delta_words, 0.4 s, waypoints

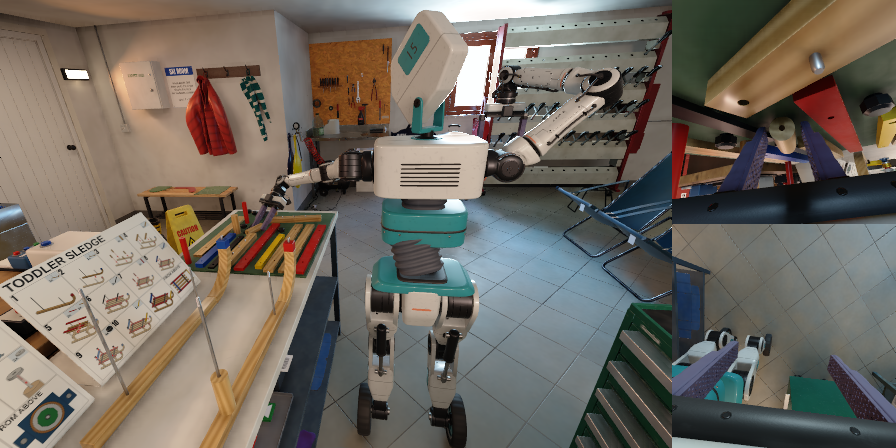R 621 236 1210, 0 100 0, 99 0 -16, 128. L -389 575 1316, -43 64 -64, 83 0 -56, 48. Base. Camera 602, -2 40 92, 100 4 0

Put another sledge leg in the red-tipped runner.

L right 0 tipaway 0 close 47 B500500500
